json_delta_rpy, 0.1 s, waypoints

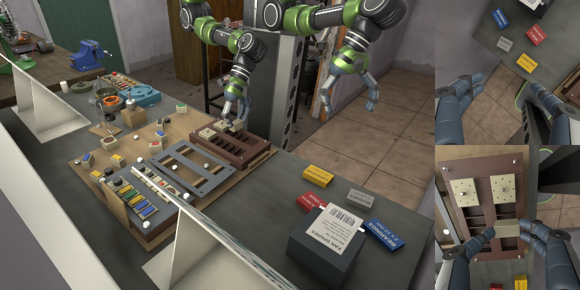R 275 77 95, 0 0 -100, -99 17 0, 38, tips 0 -28 145, 12 27 146, -12 27 147. L 232 396 216, 17 27 -95, 39 -90 -19, 80, tips 0 49 146, 12 -48 147, -12 -48 147. Base. Camera 941 479 558, -66 -48 -59, -57 82 -3

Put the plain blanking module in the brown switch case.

{"right": {"position": {"x": 0.4, "y": -0.3, "z": -22.0}, "rotation": {"roll": -0.1, "pitch": -0.1, "yaw": -0.1}, "grip": 0.19, "thumb": {"thumb_x": 0.0, "thumb_y": 9.2, "thumb_z": -2.4}, "index": {"index_x": 0.0, "index_y": -7.3, "index_z": -1.8}, "middle": {"middle_x": 0.0, "middle_y": -7.9, "middle_z": -1.6}}, "left": {"position": {"x": -0.4, "y": -0.4, "z": 0.4}, "rotation": {"roll": -0.4, "pitch": -0.3, "yaw": -0.5}, "thumb": {"thumb_x": 0.0, "thumb_y": -0.7, "thumb_z": 0.0}, "index": {"index_x": 0.0, "index_y": 0.6, "index_z": 0.0}, "middle": {"middle_x": 0.0, "middle_y": 0.6, "middle_z": 0.0}}, "base": {"forward": 0.5, "left": 0.0, "turn_left": 0.0}}
